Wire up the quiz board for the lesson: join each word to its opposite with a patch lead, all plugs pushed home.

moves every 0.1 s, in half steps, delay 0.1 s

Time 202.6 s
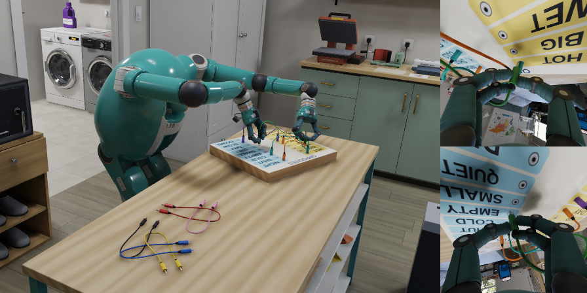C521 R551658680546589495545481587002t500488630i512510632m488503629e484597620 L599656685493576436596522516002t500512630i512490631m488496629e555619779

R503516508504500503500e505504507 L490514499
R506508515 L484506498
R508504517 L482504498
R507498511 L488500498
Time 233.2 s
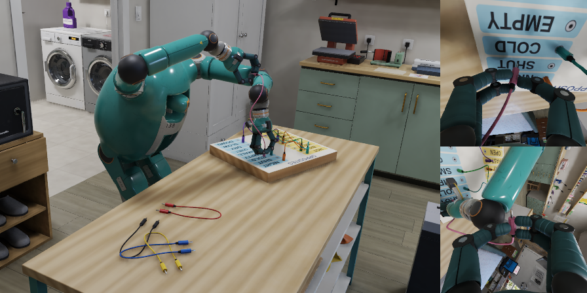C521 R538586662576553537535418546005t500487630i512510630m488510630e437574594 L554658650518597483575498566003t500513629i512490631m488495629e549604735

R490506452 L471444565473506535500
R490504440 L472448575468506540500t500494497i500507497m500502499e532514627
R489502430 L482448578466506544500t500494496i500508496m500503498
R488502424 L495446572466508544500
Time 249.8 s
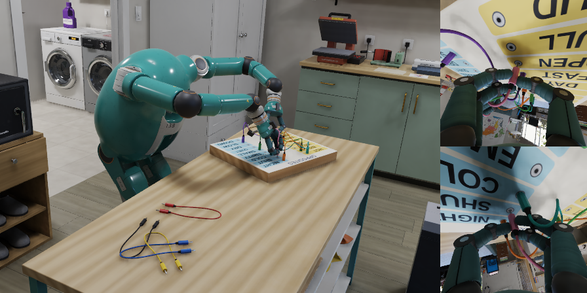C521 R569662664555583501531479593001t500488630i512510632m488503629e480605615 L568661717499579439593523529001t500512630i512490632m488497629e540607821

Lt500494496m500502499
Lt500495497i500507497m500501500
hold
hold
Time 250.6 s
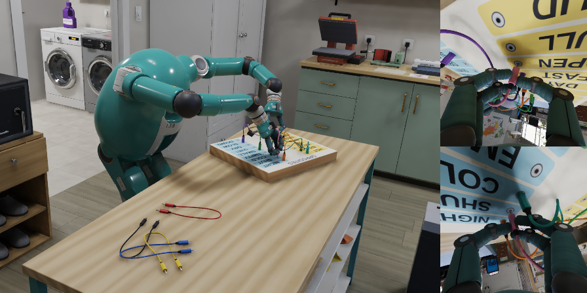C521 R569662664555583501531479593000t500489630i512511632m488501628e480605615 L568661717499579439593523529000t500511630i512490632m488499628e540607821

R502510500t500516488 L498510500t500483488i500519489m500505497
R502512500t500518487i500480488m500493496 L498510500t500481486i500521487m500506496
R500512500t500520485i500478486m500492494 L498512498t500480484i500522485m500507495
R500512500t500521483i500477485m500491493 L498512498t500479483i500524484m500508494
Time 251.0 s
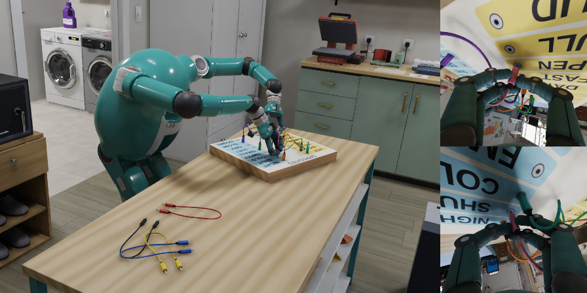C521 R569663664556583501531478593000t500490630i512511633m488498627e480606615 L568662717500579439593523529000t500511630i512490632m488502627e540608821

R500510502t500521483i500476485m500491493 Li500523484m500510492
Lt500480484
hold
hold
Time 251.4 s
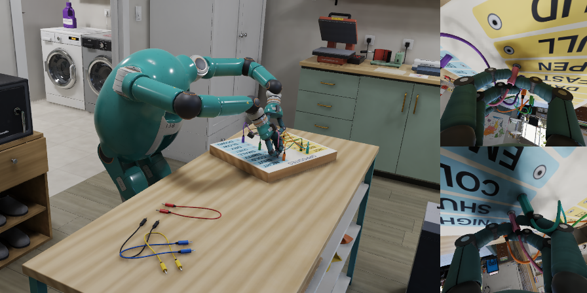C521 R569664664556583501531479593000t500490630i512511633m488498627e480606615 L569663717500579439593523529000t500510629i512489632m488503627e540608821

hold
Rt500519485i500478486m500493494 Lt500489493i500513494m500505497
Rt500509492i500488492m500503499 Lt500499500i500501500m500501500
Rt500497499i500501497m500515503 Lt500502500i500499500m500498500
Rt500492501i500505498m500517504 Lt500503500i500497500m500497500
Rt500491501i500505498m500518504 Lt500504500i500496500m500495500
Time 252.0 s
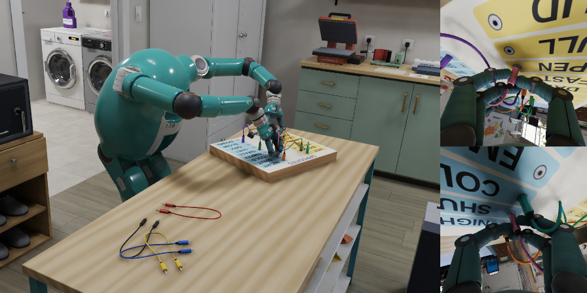C521 R569664664556583500531479593000t500490629i512512632m488499627e480606615 L568663717500579439593523529000t500511630i512489633m488502628e540608821

Rt500492501i500506500m500514503 Lt500508500i500493499m500485501
Rt500497500i500504500m500506501 Lt500505500i500493498m500480503
Rm500501500 Li500497498m500479503
Rt500501500i500499500 Li500500499m500483503
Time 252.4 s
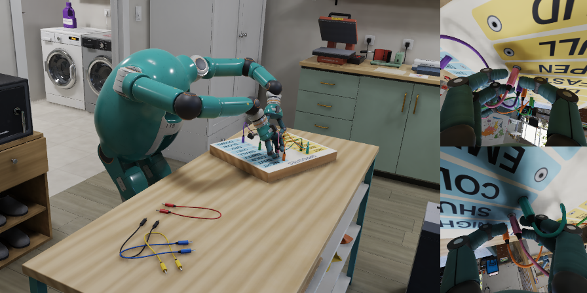C521 R569665664555583501531479593020t500481630i512518630m488519631e480607615 L568664716499579439593524529014t500518630i512483632m488491628e540608821

Rm500498500 Li500502500m500496502
Li500502500m500503501
Rm500499500 Lm500506500
R500498500499500506500 L500498500504500499500
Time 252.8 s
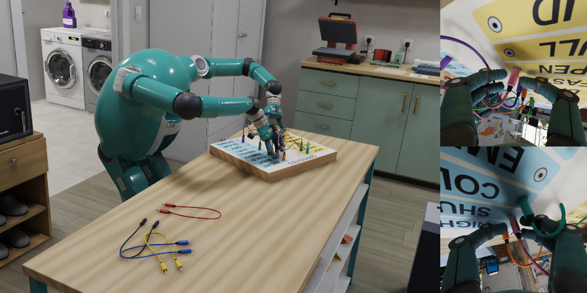C521 R569665664555583501531479593018t500482630i512517630m488517631e480607615 L568664717499579439593524529021t500518630i512483631m488479631e540608821

R500496498498500514500 L500496502512502500500
R500492498499498522500 L500494500522502499500
R498488500498498532500 L502492500531502498500
R498484500499498536500 L502490500536504499500
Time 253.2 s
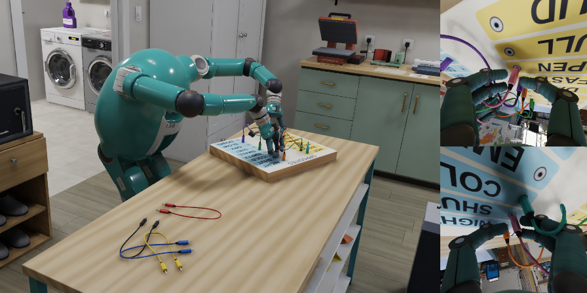C521 R569664664550587500532481593018t500482630i512517630m488517631e482605617 L568663717499583444593521530018t500518630i512483631m488483630e542608818

R500484502499496538500 L502488502543504498500
R498488500499496536500 L502488502543504498500
R498488500498498530500 L500488502541502497500
R498490500499498524500 L500490502534502498500
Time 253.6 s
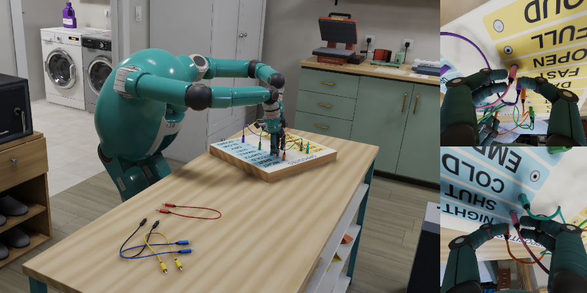C521 R568661664522598500533492594018t500482630i512517630m488517631e489601628 L569661718500596473594510532018t500518630i512483631m488483630e549608806

R500492502500498518500 L500492500528502500500
R500496500498500512500 L502494500524502499500
R500498500499500506500 L502496500518502498500
R500500500m500500499 L500498500512502500500
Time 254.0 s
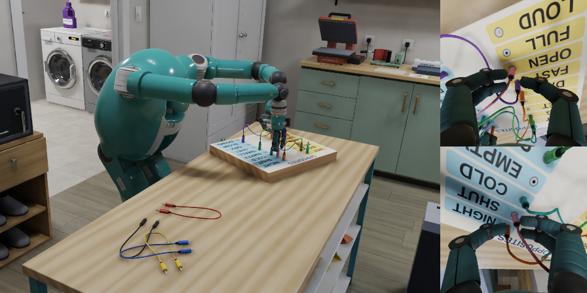C521 R567660664508600500533498594018t500482630i512517630m488517631e493600636 L569659719500600495595502533018t500518630i512483631m488483630e554607795

hold
hold
hold
hold
Rm500501501
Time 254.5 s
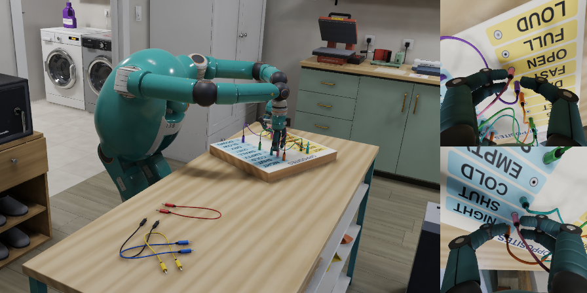C521 R567660664507600500533498594018t500482630i512517630m488516630e494600636 L569659719500600500595500532018t500518630i512483631m488483630e555607792

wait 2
Rt500505500i500495500m500495500 L498500500t500496500i500505500m500505500
R500502498
Rt500505500m500495500 Lt500496500i500505500m500505500
Rt500504500i500495500m500495500 L500502500t500496500i500505500m500505500
R500504500t500503500i500495500m500495500 Lt500496500i500505500m500505500
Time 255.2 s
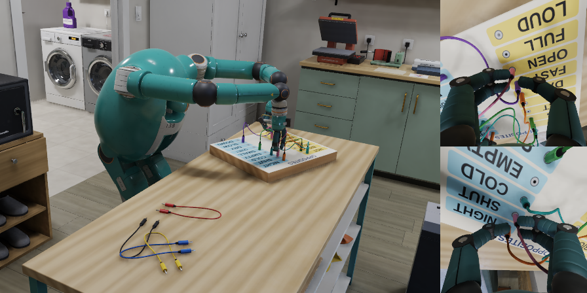C521 R567660664507600500533498594009t500487630i512513630m488513631e494600636 L568659719500600500595500532010t500515630i512488631m488488630e555607792

R500506500t500503500m500495500 L500504500t500496500i500505500m500505500
R500508500t500504500i500495500m500495500 L500508500t500496500i500505500m500505500e500496502
R502508500t500504500i500495500m500495500 L500510500t500496500i500504500m500504500
R502510500t500504499i500495500m500495500 L500512500t500495500m500503500
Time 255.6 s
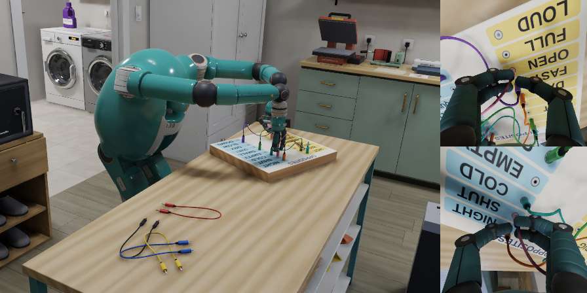C521 R567661664507600500533498594000t500490630i512508630m488507631e494601636 L568660719500600500595500532000t500510630i512493631m488493631e555607792

R500512500t500505499i500496500m500495500 L500518498t500500499i500501499m500501500
Rt500500499i500496501 L502524498t500498498i500503499m500502499
Rt500501499i500499500m500499500 L500530500m500502499
Rt500503498i500498499m500499499 L502528498
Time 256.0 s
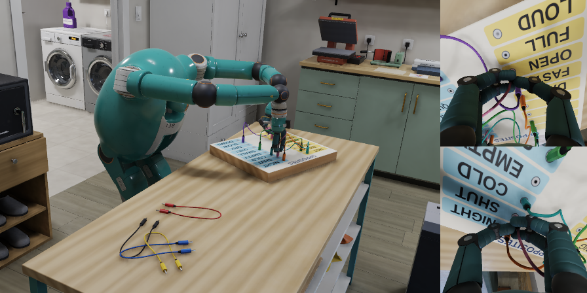C521 R568662664507600500533498594000t500493630i512503630m488502630e494601636 L569661719501600500595499532000t500509630i512495630m488495630e555608792

L502532498
R502510498 L502532498
R504512499 L502532498
R504512499 L500534502
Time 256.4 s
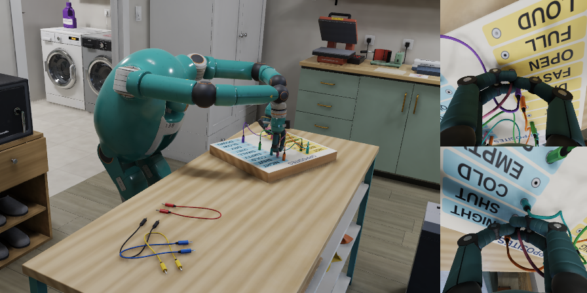C521 R567662664507600500533498594000t500493629i512502630m488501628e494602636 L569662718501600500595499532000t500509628i512496627m488497628e554608792

R504514499 L495534505
R504516499
R502518498 L497532504
R502522498 L500524502
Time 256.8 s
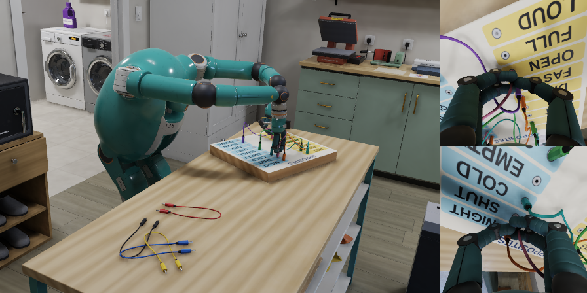C521 R568662663507600500533498594000t500494629i512502629m488501628e494602636 L569662718502600499595499532000t500510628i512497627m488497627e554608792

R502526498t500503499 L500516500
R502530500m500499501 L502508500
R502534500t500504498i500499500 L500502500
R500536500 L500500500
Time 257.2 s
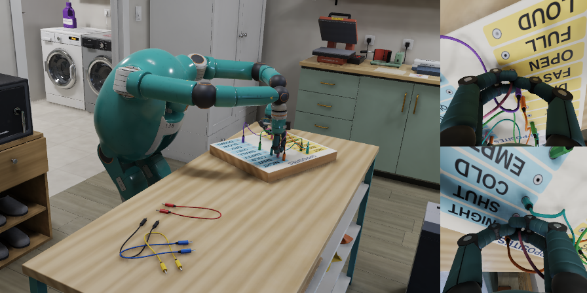C521 R568663663508600500533497594000t500494628i512501628m488500627e494602636 L569662719501600500595499532000t500510629i512497628m488497629e555608792

R498536502i500499501m500499502 L500498500
R498536502t500505498m500499502 Lt500497499
Rt500506498i500499501 Lt500496498m500501500
Li500501499
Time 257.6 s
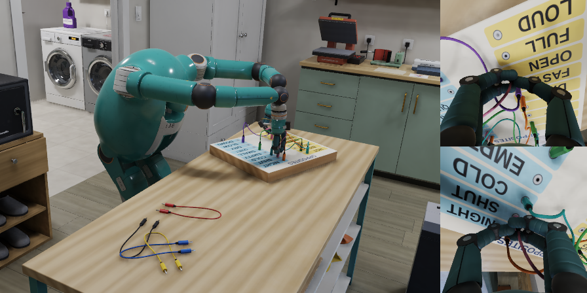C521 R568663663509600500533497594000t500494627i512500627m488499626e493603636 L568661719501600500595499532000t500508629i512498629m488498629e555608792

Lt500495497i500502499m500502499
Lm500502499
R500534500 Lt500494497i500503499m500503499
R502534498498500502500 Lm500503499
R504532499 Lt500493496i500503498
R506532503e504508513 Lm500502499
R501532504499500504500e505506511 Lm500502499
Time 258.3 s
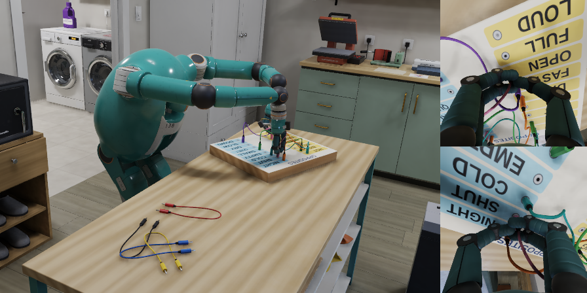C521 R568663663509600500533497594000t500494627i512500627m488499626e493603635 L568661719501600500595499532000t500508630i512499629m488500629e555608792

R499532506 Li500503499
R495532505 Lt500493496
R494532503
R496532499 Lm500502499
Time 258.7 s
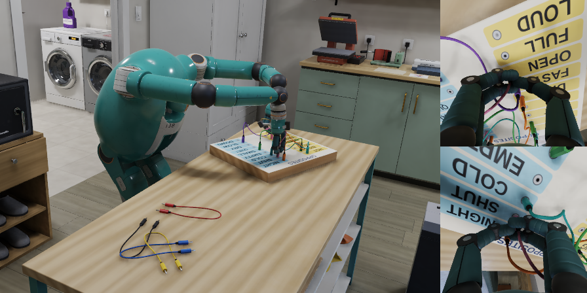C521 R568663663510600500533497594000t500494627i512500627m488499626e493601635 L569661719501600500595499532000t500507629i512499629m488500629e555608792

R498528500
R500526500
R502526502 Lt500493496i500504498
hold
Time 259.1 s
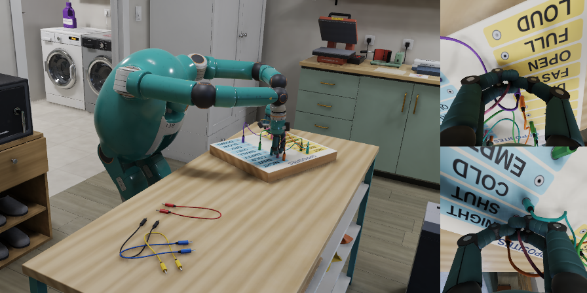C521 R568664663509600500533497594000t500494628i512500627m488499626e493602635 L569661719501600500595499532000t500507630i512499629m488500629e555608792

hold
R501514504t500504499i500501501m500501502 L498500498t500495496i500501499m500500499
R499500504t500495501i500509503m500510504 L498496498t500504499i500492501m500491501
R499490504t500486502i500517503m500520504 L498490498t500513500i500484501m500481502
R501482506t500482503i500517502m500519503 L498486500t500517501i500484500m500483501
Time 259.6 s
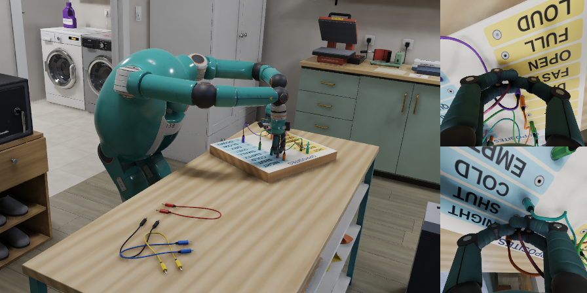C521 R568663663508600500533497594000t500492628i512503628m488502628e493602635 L569661719500600500595500532000t500508629i512496630m488496629e555608792

R499482504t500486502i500519501m500520501 L500488502t500514502i500484501m500484501
R500486500i500511501m500514500 L500494500t500507500
R500492498t500498500i500506501m500511500 L500498500
R500498500t500500499m500507500
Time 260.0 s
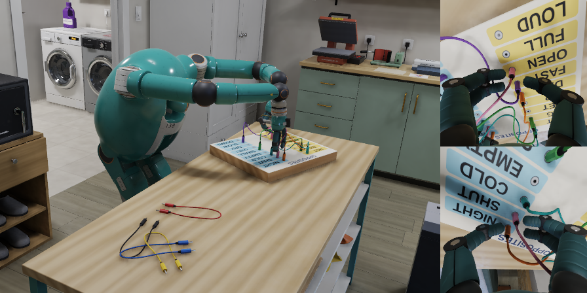C521 R568660664508600500533498594030t500476631i512522630m488524630e493600635 L568658719500600500595500532028t500523630i512479631m488479631e555607792

Rt500500499
Rm500501500 L500502500i500499500
Rm500499500
Rm500497500
Rm500496500
Rm500496500
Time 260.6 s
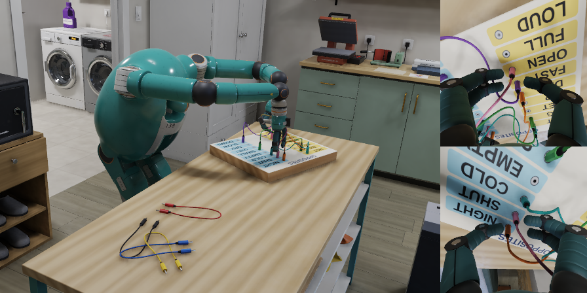C521 R568660664508600500533498594032t500476629i512523631m488528630e493600635 L568658719500600500595500532030t500524630i512478631m488477631e555607792

Rm500496500
Rm500496500
R500502500
hold
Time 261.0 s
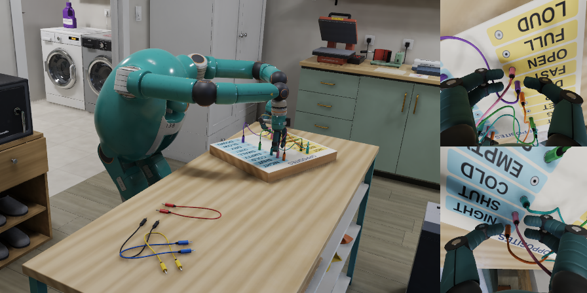C521 R568660664508600500533498594030t500476630i512523631m488523630e493600635 L568658719500600500595500532030t500524630i512477631m488477631e555607792

R500502500m500500501
Rm500501500
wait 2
R492492501t500501500i500499500m500499500 L497486510498494498500
R484482500t500503499i500497499m500497499 L491466519497488496500
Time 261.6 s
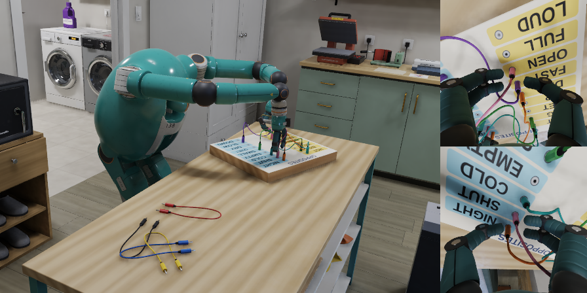C521 R567660664508600500533498594029t500476630i512523631m488522630e493600636 L568658719500600500595500532030t500524630i512477631m488477631e555607792

R468466496t500501500i500499500m500499500 L483442522495476493500
R455458488t500503499i500497499m500498499 L474426515493464491500
R442460466t500499500i500499500m500499500 L466420500491456489500
R431468444500500502500t500502499i500497499m500498499e447474424 L460422483487452488500e499460496
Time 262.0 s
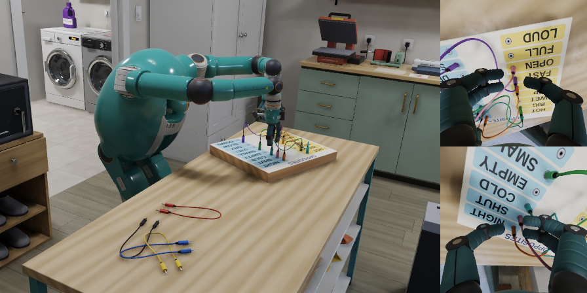C521 R560652662508600500533498594025t500479629i512521630m488521630e490596628 L564645723507600496585496552030t500524630i512477631m488477631e553601798

R427484428t500501501i500499501m500499501 L456430466485450488500
R426500418499498504500t500502500i500498500m500499500 L452438453485450488500
R429516412497496506500t500501501i500500501m500500501 L443450446487456492500
R431524412497496506500 L435456445487462494500e511468435
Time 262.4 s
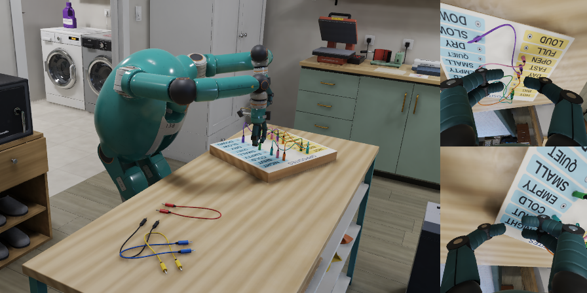C521 R544650645507600499532499595023t500480629i512519631m488519630e476593611 L554630714519598490561497579030t500524630i512477631m488477631e554594793

R431532414497496506500 L432462447491476495500e505454432
R428534418497496506500 L436468451496490497500e501452434
R424534419495498505500 L451482457e497456445
R422530421495498505500 L470494466e497472461
